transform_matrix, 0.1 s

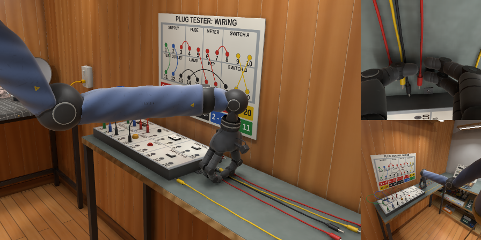R 903 -251 4, -7 13 -99, -99 -9 6, 9, tips 0 -17 159, 15 15 160, -15 15 160. Base. Camera 244 -1148 546, 47 83 -30, 87 -49 1
matrix: 0.076 -0.995 -0.071 0.903 -0.987 -0.085 0.133 -0.251 -0.138 0.059 -0.989 0.004; gripper: 0.009; thumb: 0.000 -0.017 0.159; index: 0.015 0.015 0.160; middle: -0.015 0.015 0.160
base: 0.000 0.000 0.000

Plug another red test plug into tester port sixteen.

matrix: 0.077 -0.994 -0.073 0.902 -0.987 -0.086 0.134 -0.239 -0.139 0.062 -0.988 0.002; gripper: 0.010; middle: -0.015 0.016 0.160
